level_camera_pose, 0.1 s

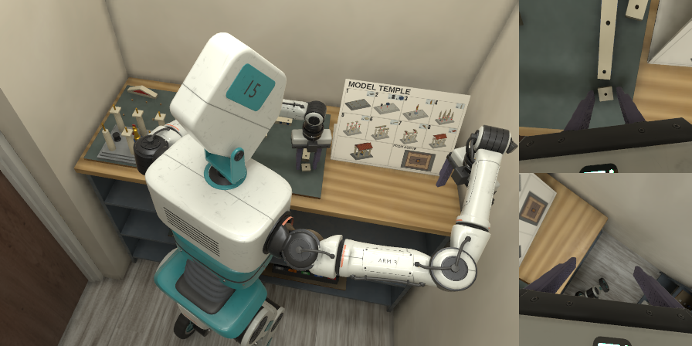R 548 911 606, 9 100 2, 26 0 -97, 128. L 189 1136 912, 0 100 0, 100 0 4, 49. Base. Camera 2030, 1 79 61, 100 -2 0
R637728401509600502526500403128 L547784478500600500600500504049 B500500500

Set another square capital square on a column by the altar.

L547786478500600500600500504019
